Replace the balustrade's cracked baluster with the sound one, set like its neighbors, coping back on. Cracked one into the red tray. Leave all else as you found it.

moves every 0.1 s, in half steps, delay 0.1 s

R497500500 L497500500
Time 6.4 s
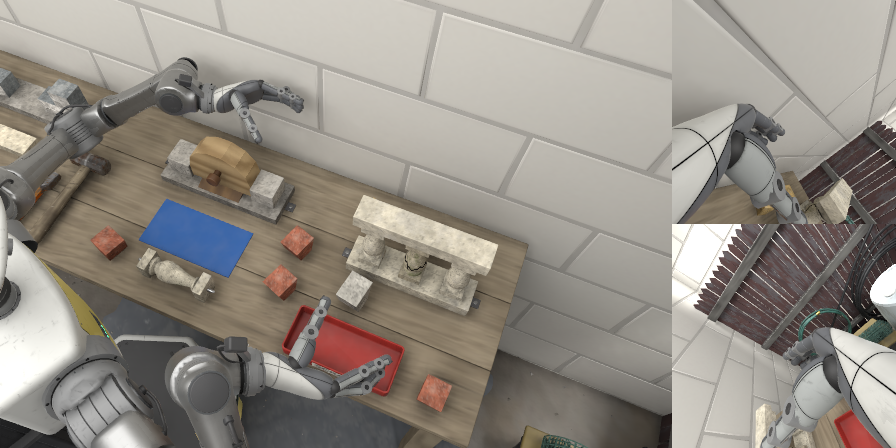C561 R510699316564518574569529433104t509490633i525612635m507613635r489613631e483718225 L472735446573514433432502426104t509510633i525388635m507387635r489387631e344774464

R497498500 L497498500
R497490500e500486500 L497492500e503490500
R497480500e500476500 L497482500e503480500
R496472498e500466500 L497470500e502468499
R496464498e500458500 L497462500e502460499
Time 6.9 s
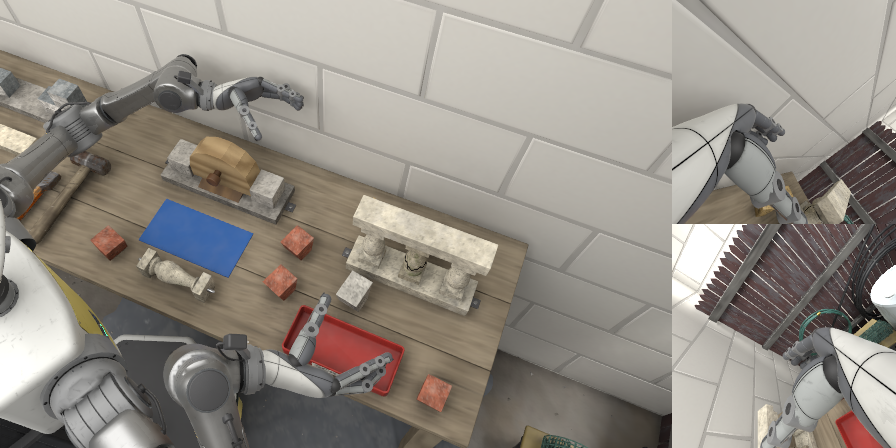C561 R510695316564518574569529433104t509490633i525612635m507613635r489613631e483716225 L472732446573514433432502426104t509510633i525388635m507387635r489387631e344772465

R497454500e500450500 L497454500e503452500
R497448500e498444501 L497448500e505448504
R497446500e498444501 L497446500e505448504
R497454500e498450501 L496454498e504454502
R497462500e500456500 L498460497e503458500
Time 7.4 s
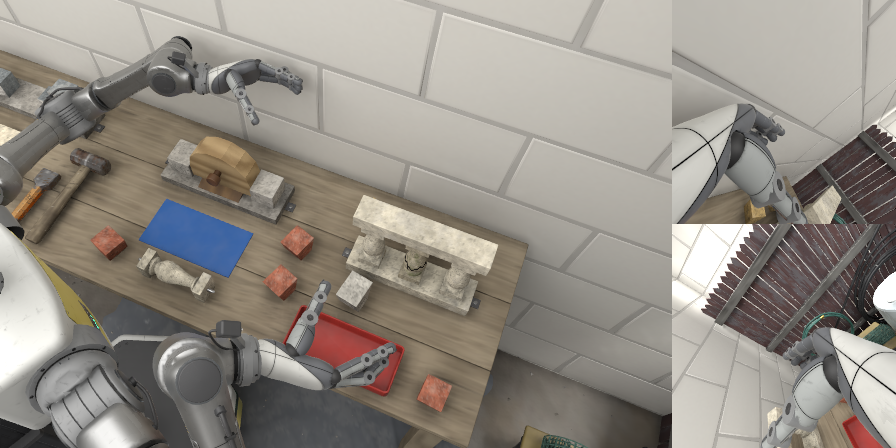C561 R510682316564518574569529433104t509490633i525612635m507613635r489613631e483704225 L472718446573514433432502426104t509510633i525388635m507387635r489387631e344759465

R497462500e500456500 L499462498e503458500
R496458498e500454500 L497458500e503456500
R496456498e500452500 L496456501e503456500
R497458500e500454500 L497460500e503456500
R497458500e500454500 L497460500e503458500
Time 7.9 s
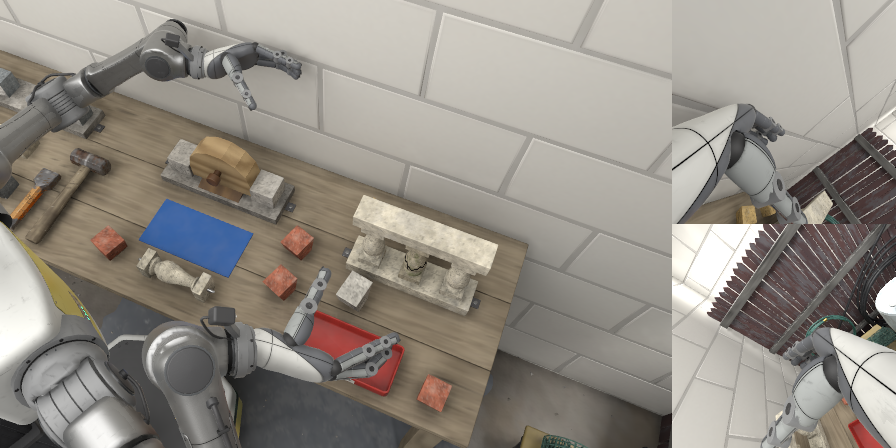C561 R510671316564518574569529433104t509490633i525612635m507613635r489613631e483692225 L472707446573514433432502426104t509510633i525388635m507387635r489387631e344748465

R497460500e500454500 L497460500e503458500
R497460500e500454500 L497458500e503456500
R497458500e500452500 L497458500e503456500
R496460498e500454500 L497460500e503458500
R496460498e500456500 L497462500e503458500
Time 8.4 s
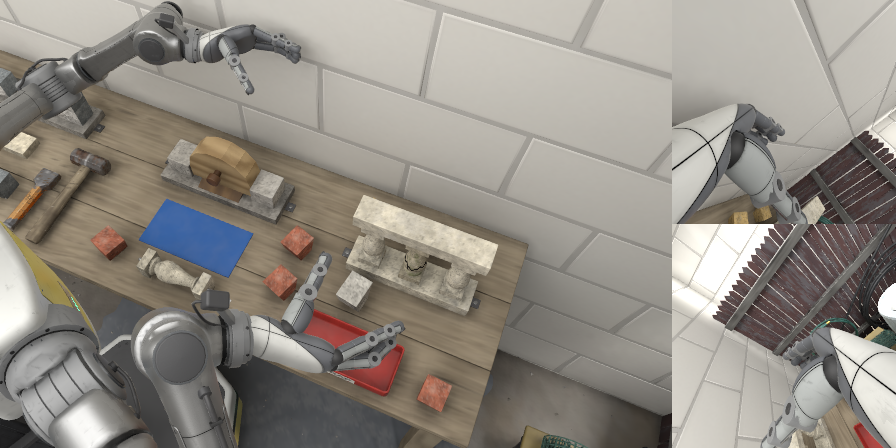C561 R510660316564518574569529433104t509490633i525612635m507613635r489613631e483681225 L472696446573514433432502426104t509510633i525388635m507387635r489387631e344737465

R497460500e500454500 L497460500e503458500
R497458500e500452500 L497458500e503456500
R496460501e500452500 L496458498e503456500
R494460499e500454500 L496460498e503458500
R496460498e500456500 L497460500e503458500
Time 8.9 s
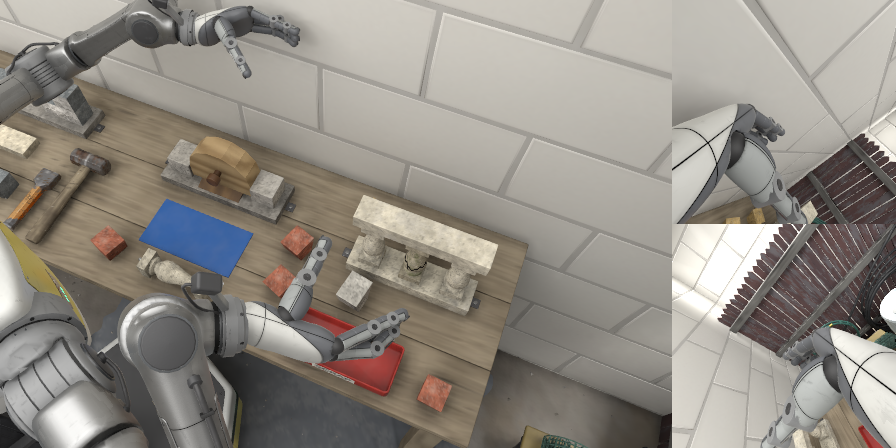C561 R510649316564518574569529433104t509490633i525612635m507613635r489613631e483670225 L472685446573514433432502426104t509510633i525388635m507387635r489387631e344726465

R497460500e500456500 L497460500e503458500
R497464500e500456500 L497464500e502460499
R497470500e500462500 L497472500e500464497
R496480498e500472500 L497480500e500474497
hold
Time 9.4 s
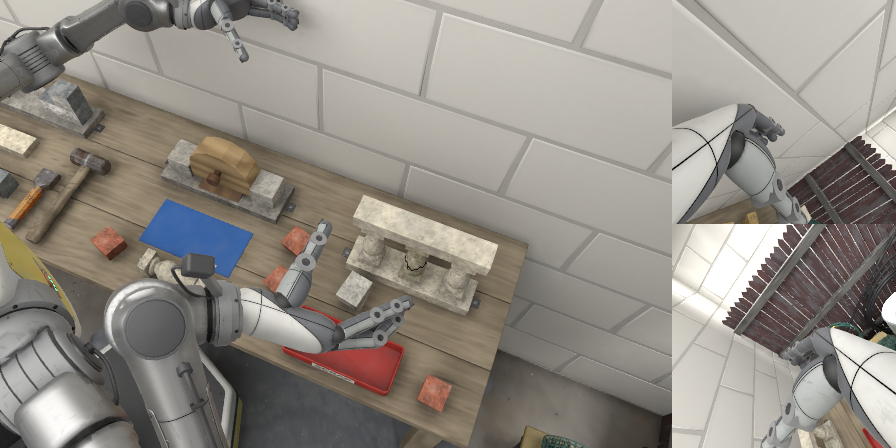C561 R510639316564518574569529433104t509490633i525612635m507613635r489613631e483660225 L472675446573514433432502426104t509510633i525388635m507387635r489387631e344715465

R497498500
hold
hold
hold
hold
B499496502
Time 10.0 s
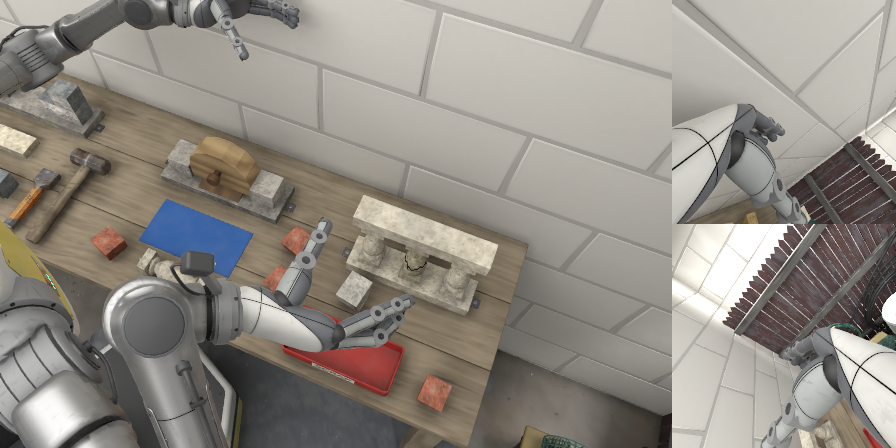C561 R510639316564518574569529433104t509490633i525612635m507613635r489613631e483659225 L472675446573514433432502426104t509510633i525388635m507387635r489387631e344714464

B498488507
B496477514
B495467521
B493457527
B492449531
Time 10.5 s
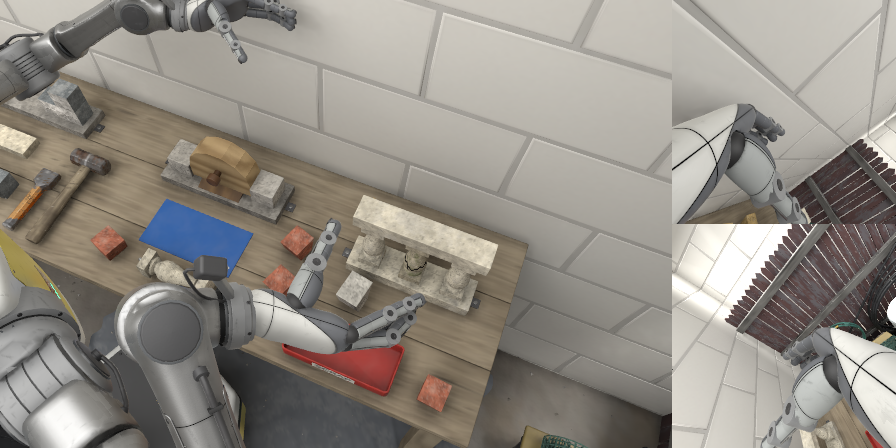C561 R514638315562518577571529436104t509490633i525612635m507613635r489613631e492658222 L472675443576514436435502424104t509510633i525388635m507387635r489387631e343714456

B492442535
B492438538
B491435540
B490436540
B491437539
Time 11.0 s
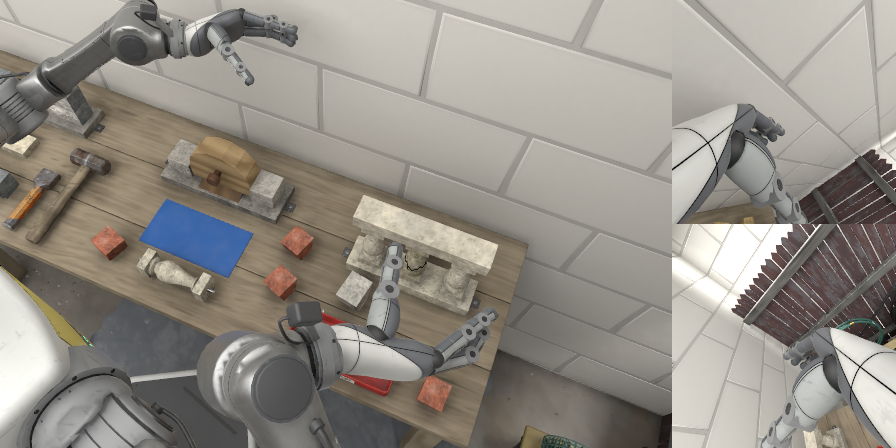C561 R533639310551518584579529446104t509490633i525612635m507613635r489613631e522658215 L474675431583514447446502416104t509510633i525388635m507387635r489387631e345714428

B492440537
B492445534
L497502502 B493453529
B494461524
B495471518
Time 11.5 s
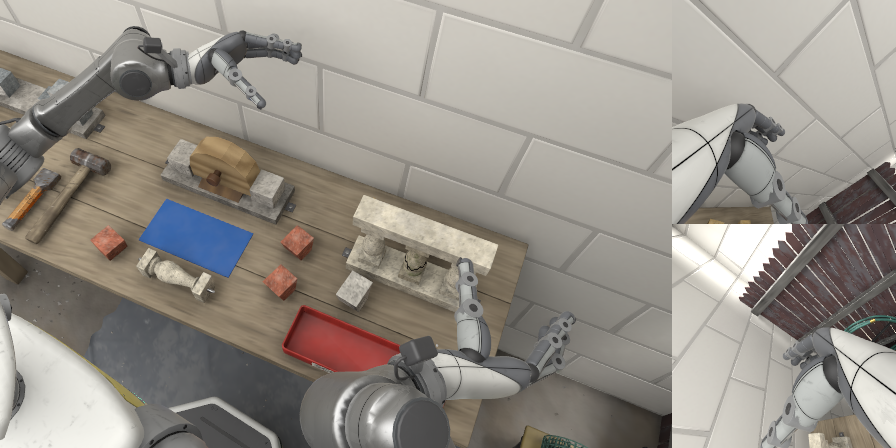C561 R553639308539518590585530457104t509490633i525612635m507613635r489613631e553658213 L478675420590514458457502410104t509510633i525388635m507387635r489387631e349714400

B497482512
hold
hold
hold
hold
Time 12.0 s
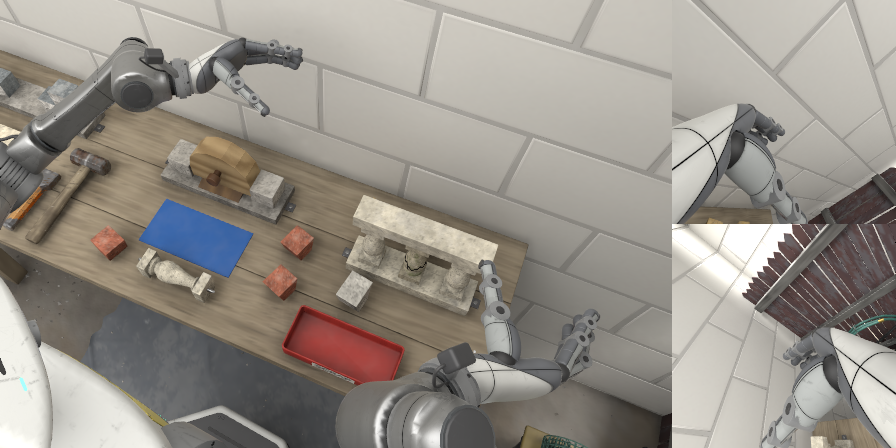C561 R557639308536518592587529460104t509490633i525612635m507613635r489613631e562657213 L479675418591514461461502408104t509510633i525388635m507387635r489387631e351714392

hold
hold
hold
hold
hold
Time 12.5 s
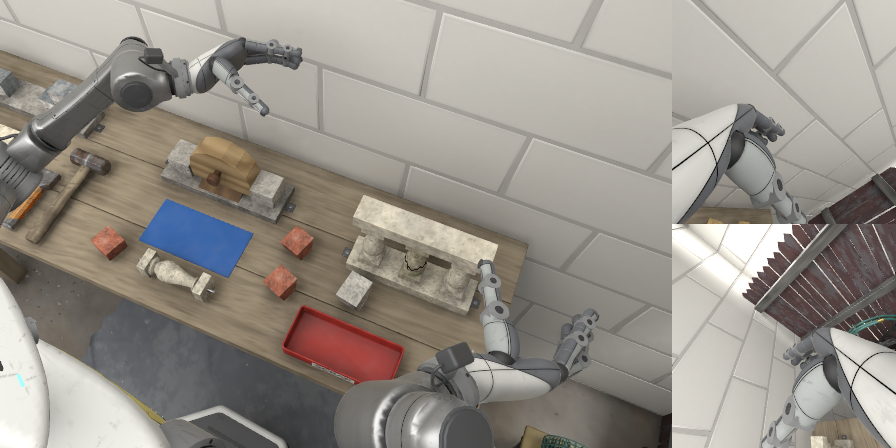C561 R557639308536518592587529460104t509490633i525612635m507613635r489613631e562659213 L479674417591514461461502408104t509510633i525388635m507387635r489387631e351714393

R496502501
R498508504501498504500
R498520514501494512500
R496534528503490520500
R496548541505488529500
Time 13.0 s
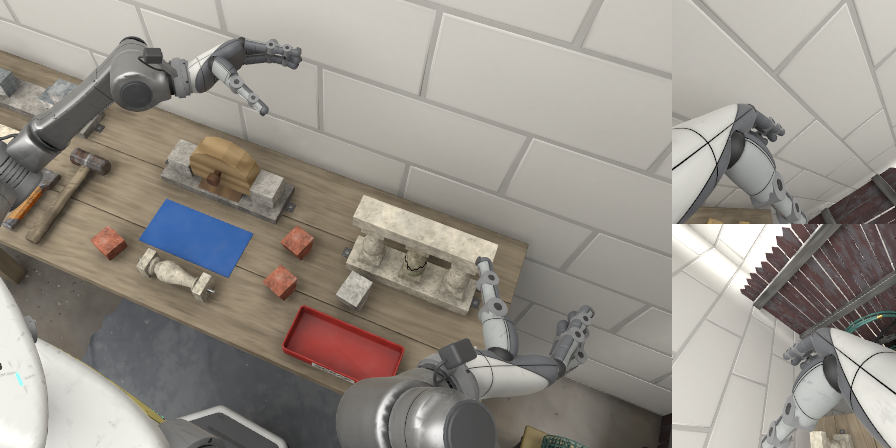C561 R557640310534519592586533462104t509490633i525612635m507613635r489613631e562659213 L478675418591514461461502408104t509510633i525388635m507387635r489387631e351714393

R491562552507486540500
R486576558509484548500e509530516
R481588562512484559500e509540518
R475598566513486570500e509542518
R469606569513490580500e508542514
